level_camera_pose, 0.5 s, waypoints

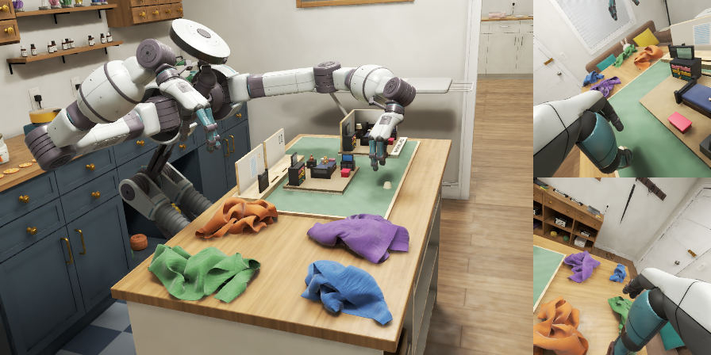R -212 370 1358, 1 100 0, 68 -1 -73, 119, tips 21 -14 152, 30 130 154, 6 130 155. L 339 578 1667, -4 100 -1, 52 3 85, 24, tips 21 -27 153, 22 -89 154, 9 -54 93. Base. Camera 670, -2 34 94, 100 7 0
R447593589501600500568499427119t500500500i500500500m500500500 L585645667496600499552503585024t500500500i500500500m500500500 B500500500

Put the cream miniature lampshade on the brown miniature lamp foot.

L595652658498600498541503591024t500501500m500500499
